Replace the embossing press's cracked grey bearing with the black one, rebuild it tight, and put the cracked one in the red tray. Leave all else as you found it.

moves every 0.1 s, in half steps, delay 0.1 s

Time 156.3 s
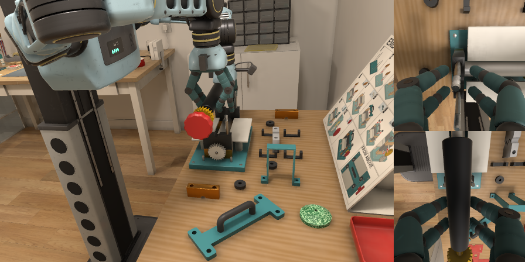C526 R501563416500600500597500474024t519479630i519519630m481519630r481480630e456499355 L514584465500600502473502404028t518522630i519478631m481478631r481522631e511526540

L503402503
L530408512
R499494504 L562424524500498500500
R502496520 L596454535
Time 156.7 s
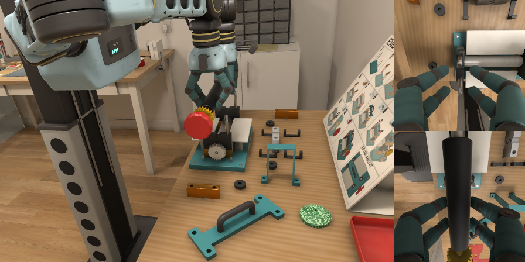C526 R501563416500600500597500474024t519479630i519519630m481519630r481480630e456499355 L518569466500600502473502404028t518522630i519478631m481478631r481522631e511520541

R509498538 L619484542
R515502566 L630506546498500499500
R519506586 L636518548
R521508597 L636526548497500497500
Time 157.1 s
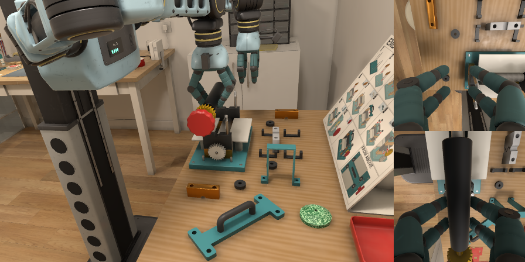C526 R503565424499600500597500474024t519479630i519519630m481519630r481480630e462499361 L537568472499600501474501404028t518522630i519478631m481478631r481522631e511519543

R521508597 L634536547
R517506585 L622556545
R512502567 L607578539
R506498542 L577600529499500496500
